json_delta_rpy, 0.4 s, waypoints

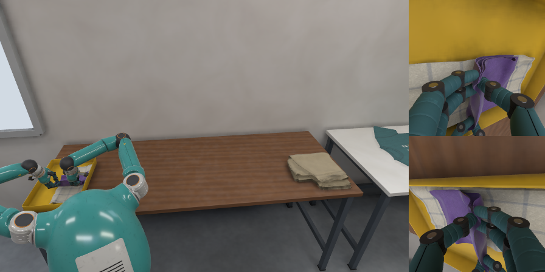R 490 3 856, 48 -7 -88, -76 47 -45, 0, tips 0 -8 145, 12 4 146, -12 3 147. L 536 105 857, 35 -34 -87, 83 -32 46, 0, tips 0 8 145, 12 -6 145, -12 -5 147. Base. Camera -899 2 1877, 72 -45 -52, -53 -85 0

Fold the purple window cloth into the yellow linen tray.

{"right": {"position": {"x": -4.6, "y": 2.3, "z": -12.8}, "rotation": {"roll": -0.3, "pitch": -1.0, "yaw": -0.3}, "thumb": {"thumb_x": 0.0, "thumb_y": 25.4, "thumb_z": -15.1}, "index": {"index_x": 0.0, "index_y": -17.9, "index_z": -10.1}, "middle": {"middle_x": 0.0, "middle_y": -22.4, "middle_z": -12.6}}, "left": {"position": {"x": -4.4, "y": 2.7, "z": -13.0}, "rotation": {"roll": -0.6, "pitch": -0.9, "yaw": 0.0}, "thumb": {"thumb_x": 0.0, "thumb_y": -25.7, "thumb_z": -15.7}, "index": {"index_x": 0.0, "index_y": 17.0, "index_z": -8.8}, "middle": {"middle_x": 0.0, "middle_y": 22.0, "middle_z": -12.2}}, "base": {"forward": -0.1, "left": -0.1, "turn_left": 0.0}}
